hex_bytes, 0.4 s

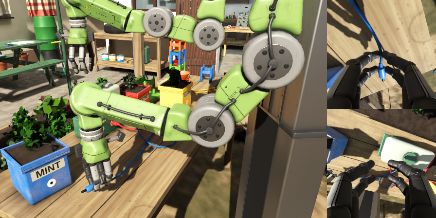R -306 230 959, 0 100 0, 12 0 99, 26, tips 18 -21 147, 18 21 146, -18 22 147, -18 -21 147. L -185 471 591, 2 100 1, 55 -1 -83, 1, tips 19 7 148, 18 -9 148, -18 -13 146, -18 14 145. Base. Camera 542, 0 38 92, 100 1 0

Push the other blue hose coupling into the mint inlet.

70EA158AE81280F7FFCA78008008008008008008008008008008008006BF7637ED7F381AE35FFF800800800800800800800800800800800800800800800
